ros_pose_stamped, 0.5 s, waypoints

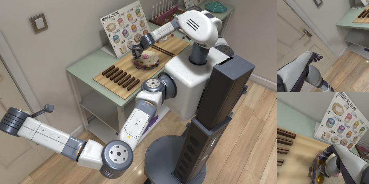R 548 -31 68, 0 1 -100, 99 -12 0, 14, tips 14 31 123, 24 60 125, 6 59 124, -10 42 56, -22 41 51. L 229 702 223, 0 0 -100, -100 0 0, 96, tips 15 12 123, 21 -106 124, 4 -106 125, -13 -107 122, -28 -104 102. Base. Camera -375 632 925, 56 -41 -72, -58 -81 1
right_pose: {position: {x: 0.5483, y: -0.0314, z: 0.0677}, orientation: {x: -0.749, y: -0.662, z: -0.002, w: 0.004}}
right_gripper: {position: 0.0136}
right_thumb: {thumb_x: 0.0142, thumb_y: 0.0306, thumb_z: 0.1235}
right_index: {index_x: 0.0236, index_y: 0.0596, index_z: 0.1253}
right_middle: {middle_x: 0.0058, middle_y: 0.0587, middle_z: 0.1242}
right_ring: {ring_x: -0.0102, ring_y: 0.0418, ring_z: 0.0562}
right_little: {little_x: -0.0218, little_y: 0.0414, little_z: 0.0510}
left_pose: {position: {x: 0.2287, y: 0.7025, z: 0.2235}, orientation: {x: -0.707, y: 0.707, z: 0.001, w: 0.000}}
left_gripper: {position: 0.0960}
left_thumb: {thumb_x: 0.0150, thumb_y: 0.0120, thumb_z: 0.1231}
left_index: {index_x: 0.0211, index_y: -0.1057, index_z: 0.1242}
left_middle: {middle_x: 0.0040, middle_y: -0.1062, middle_z: 0.1253}
left_ring: {ring_x: -0.0126, ring_y: -0.1069, ring_z: 0.1215}
left_little: {little_x: -0.0282, little_y: -0.1044, little_z: 0.1022}
base: {forward: 0.0000, left: 0.0000, turn_left: 0.000}

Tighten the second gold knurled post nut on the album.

right_pose: {position: {x: 0.5481, y: -0.0301, z: 0.0678}, orientation: {x: -0.983, y: -0.182, z: 0.001, w: 0.001}}
right_gripper: {position: 0.0000}
right_thumb: {thumb_x: 0.0177, thumb_y: 0.0449, thumb_z: 0.1190}
right_index: {index_x: 0.0220, index_y: 0.0514, index_z: 0.1225}
right_middle: {middle_x: 0.0053, middle_y: 0.0527, middle_z: 0.1218}
right_ring: {ring_x: -0.0101, ring_y: 0.0432, ring_z: 0.0555}
right_little: {little_x: -0.0211, little_y: 0.0406, little_z: 0.0515}
left_pose: {position: {x: 0.2287, y: 0.7029, z: 0.2231}, orientation: {x: -0.707, y: 0.707, z: 0.000, w: 0.000}}
